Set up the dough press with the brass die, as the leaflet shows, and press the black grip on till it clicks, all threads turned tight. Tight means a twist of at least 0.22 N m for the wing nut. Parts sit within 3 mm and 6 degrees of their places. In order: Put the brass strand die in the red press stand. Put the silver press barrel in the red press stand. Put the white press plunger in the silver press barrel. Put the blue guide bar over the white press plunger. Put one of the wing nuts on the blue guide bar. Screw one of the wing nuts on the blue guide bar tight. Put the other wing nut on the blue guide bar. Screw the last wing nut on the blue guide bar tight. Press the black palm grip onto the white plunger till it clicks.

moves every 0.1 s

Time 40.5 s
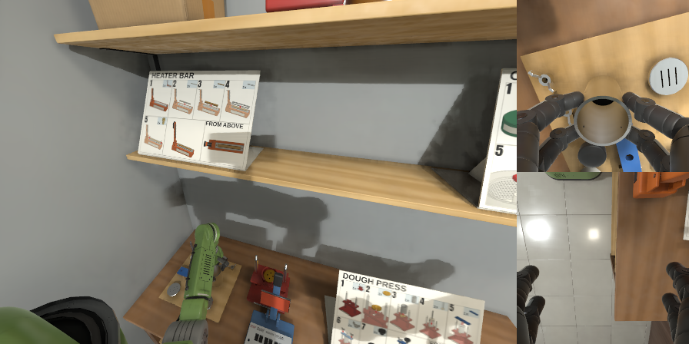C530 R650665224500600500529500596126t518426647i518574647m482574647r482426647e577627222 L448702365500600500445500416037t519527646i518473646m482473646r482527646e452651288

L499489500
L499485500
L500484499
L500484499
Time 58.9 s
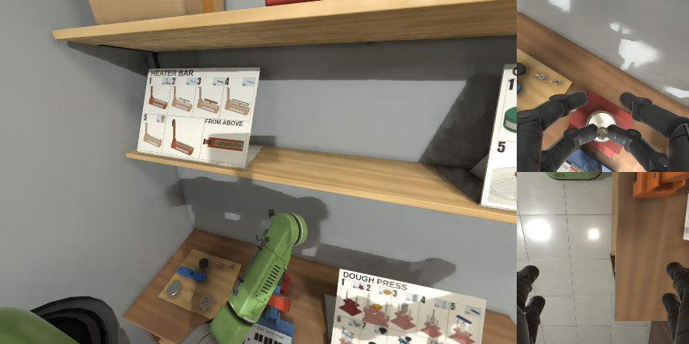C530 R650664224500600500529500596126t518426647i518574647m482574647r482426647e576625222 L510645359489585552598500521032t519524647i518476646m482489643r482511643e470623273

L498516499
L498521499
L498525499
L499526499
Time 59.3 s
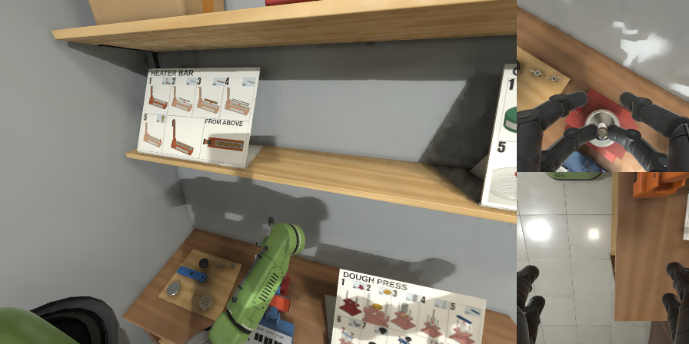C530 R650664224500600500529500596126t518426647i518574647m482574647r482426647e576625222 L509656359489585552598500522032t519524647i518476646m482489643r482511643e469628272

L499522499
L499516499
L498510499
L498506499
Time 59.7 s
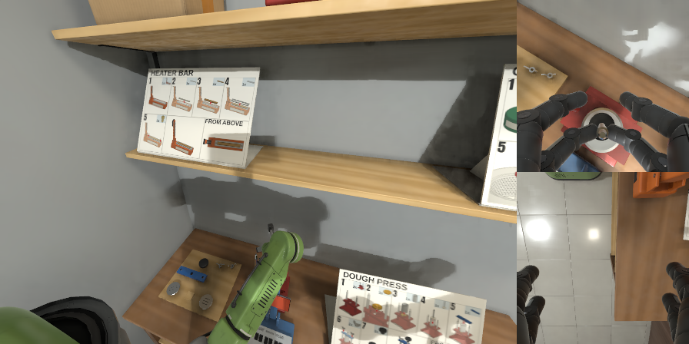C530 R650664224500600500529500596126t518426647i518574647m482574647r482426647e576625222 L509662359489585552598500521032t519524647i518476646m482489643r482511643e468631271

L499504499
Re500499500 L499503499e501508501
hold
hold
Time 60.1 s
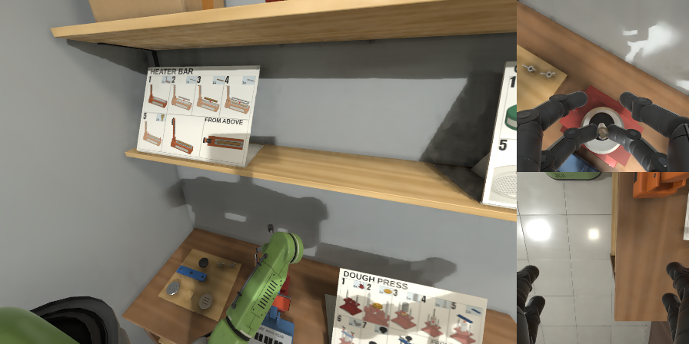C530 R650663224500600500529500596126t518426647i518574647m482574647r482426647e576624222 L509662359489585552598500521032t519524647i518476646m482489643r482511643e468632271

hold
hold
Lm500496499r500504499
Lm500492498r500508498
Lm500492498r500508498
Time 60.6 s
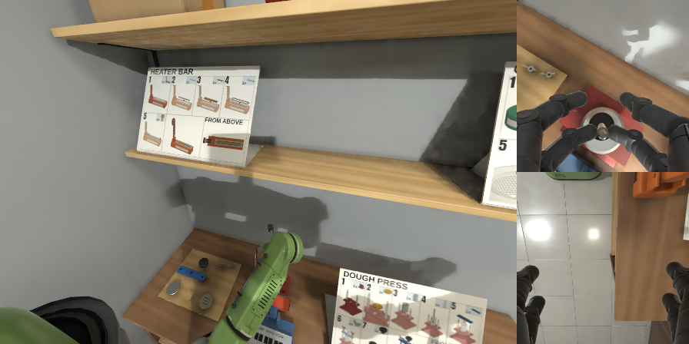C530 R650663224500600500529500596126t518426647i518574647m482574647r482426647e576624222 L509662359489585552598500521032t519524647i518476646m482486642r482514642e468632271

Lm500491498r500509498
Lm500485503r500515503
L499500500m500490504r500510504
Lm500496504r500505504
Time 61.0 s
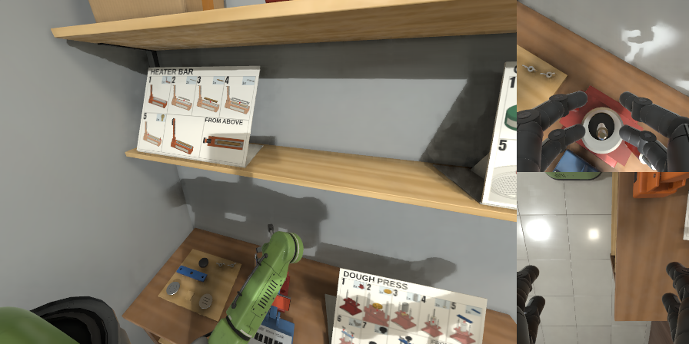C530 R650663224500600500529500596126t518426647i518574647m482574647r482426647e576624222 L509662359489585552598500521032t519524647i518476646m482474642r482526642e468632271

Lm500499503r500502503
L498500499
Lr500501502
Lr500500501
hold
L499498499t500505500i500495500r500499500
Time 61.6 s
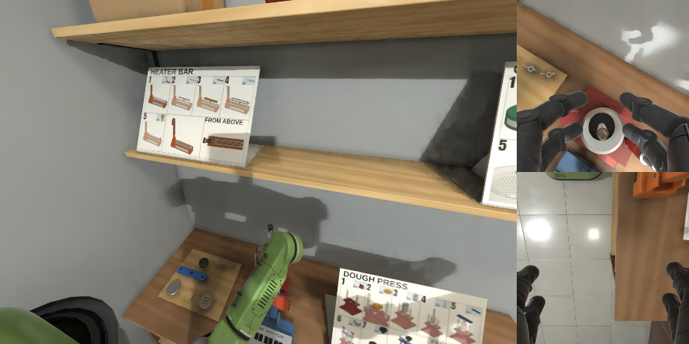C530 R650663224500600500529500596126t518426647i518574647m482574647r482426647e576624222 L509663359489585552598500521032t519524647i518476646m482471646r482530647e468632271

L499494499t500510500i500489500m500495501r500505500
L498489500t500514500i500485500m500490501r500510500
L494486503
L489485506500499500500m500494500
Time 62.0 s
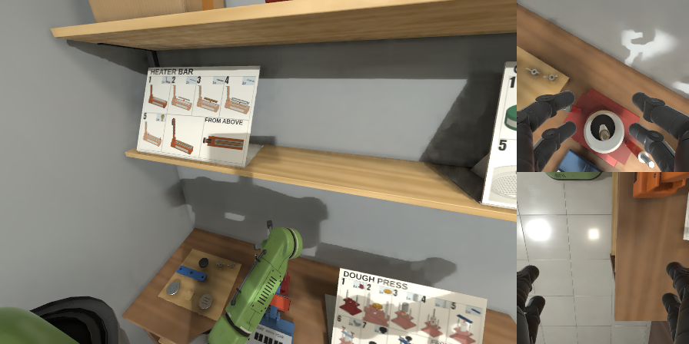C530 R650663224500600500529500596126t518426647i518574647m482574647r482426647e576624222 L508659360489585552598500521058t519537647i518463646m482463647r482537647e468631271

L480487512497494499500
L472490518494488498500
L466494521491484497500
L461499520490481496500
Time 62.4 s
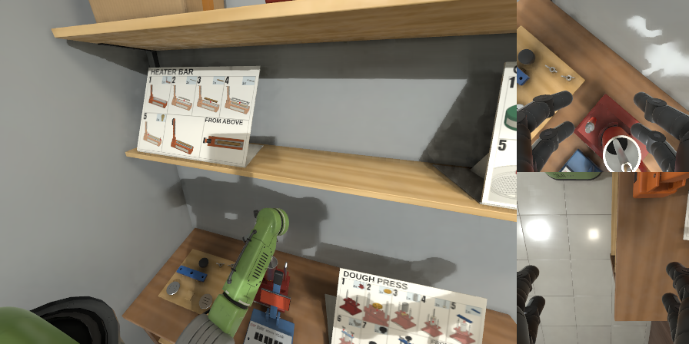C530 R650663224500600500529500596126t518426647i518574647m482574647r482426647e576624222 L496655368483590540592499539062t519539647i518461646m482461647r482539646e469626279

L458505516490480495500
L456511511491479495500
L454517506491478494500
L453522503491477492500
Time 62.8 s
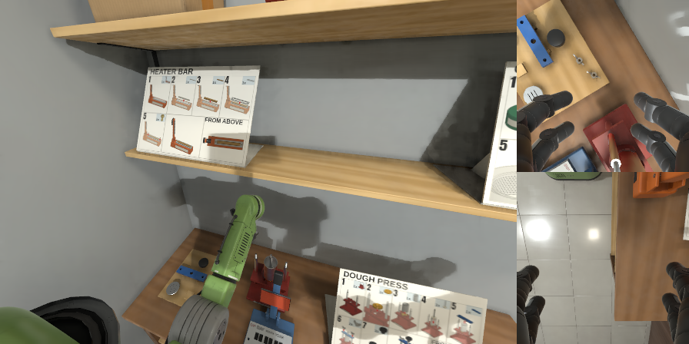C530 R650663224500600500529500596126t518426647i518574647m482574647r482426647e576624222 L477661372482596521574500567062t519539647i518461646m482461647r482539646e466623288

L452526502491476491500
L452527501492476490500
L452527500493476490500
L452527500494477490500
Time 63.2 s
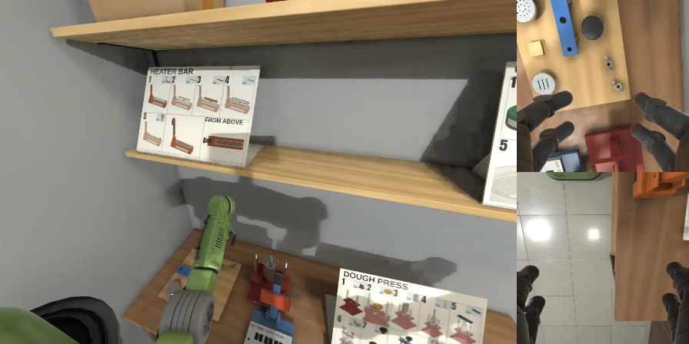C530 R650663224500600500529500596126t518426647i518574647m482574647r482426647e577624222 L457673372492600503546500589062t519539647i518461646m482461647r482539646e458626294

L452527499496482491500
L452527499498488494500
L452527499500494497500
L453527499
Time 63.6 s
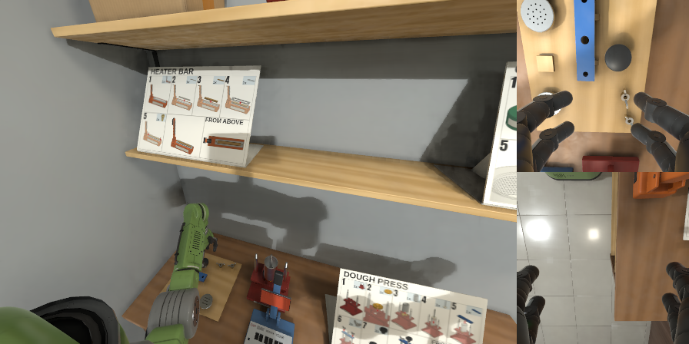C530 R650662224500600500529500596126t518426647i518574647m482574647r482426647e577624222 L436685372501600499531500595062t519539647i518461646m482461647r482539646e448630296

L454527498
L455526499501500501500
L459524499
L465521499
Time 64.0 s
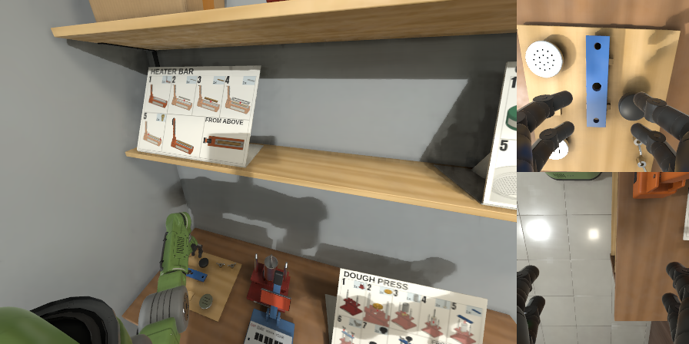C530 R650662224500600500529500596126t518426647i518574647m482574647r482426647e577624222 L418697372501600499530500595062t519539647i518461646m482461647r482539646e441632298

L473516499
L480511500
L489505500
L497502499
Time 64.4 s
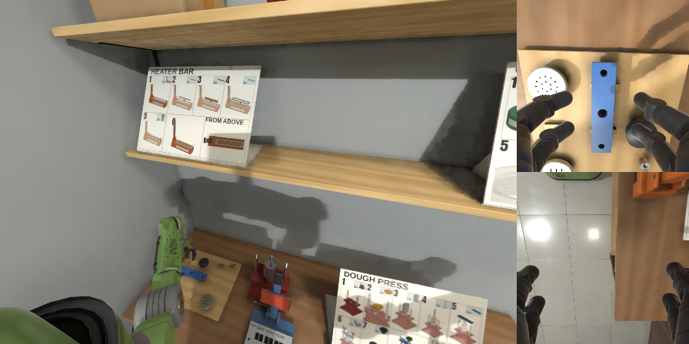C530 R650662224500600500529500596126t518426647i518574647m482574647r482426647e577624222 L411701372500600500531500595062t519539647i518461646m482461647r482539646e437633300

hold
hold
hold
L500499499
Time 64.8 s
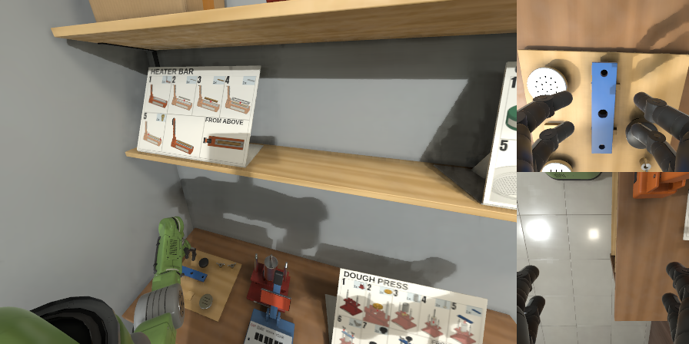C530 R650663224500600500529500596126t518426647i518574647m482574647r482426647e577624222 L411701372500600500531500595062t519539647i518461646m482461647r482539646e437633300

L500504499t500494500i500506500m500506500r500494500e500494502
L500514500t500489500i500511500m500511500r500489500
L500521500t500488500i500512500m500512500r500488500
L500523499t500488500i500512500m500512500r500488500
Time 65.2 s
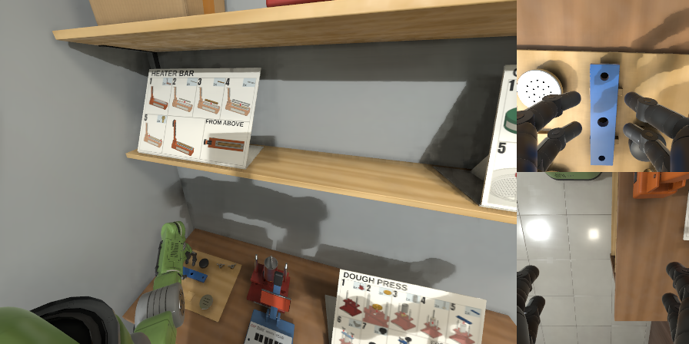C530 R650664224500600500529500596126t518426647i518574647m482574647r482426647e577625222 L411709372500600500531500595041t519528647i518471646m482471647r482529647e437634301

L500518500t500494500i500511500m500507500r500489500
L500515499t500494500i500505500m500506500r500495500
L500509499i500504500m500505500r500496500
Lt500493498i500508498m500510497r500492498
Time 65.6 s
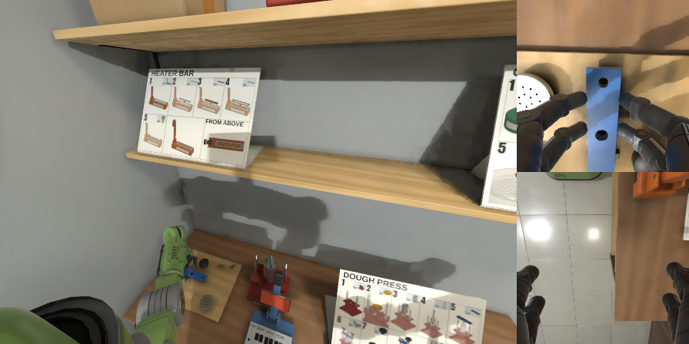C530 R650664224500600500529500596126t518426647i518574647m482574647r482426647e577625222 L411714372500600500531500595031t519523647i518476647m482476647r482523647e437635301

L500501499500501500500t500492497i500511496m500511496r500489496
Lt500491497i500512496m500512496r500488496
Lt500491497i500513496m500513496r500487496
Lt499490497i500515496m500514496r500486496
Lt499489496i500516495m500516495r500485495
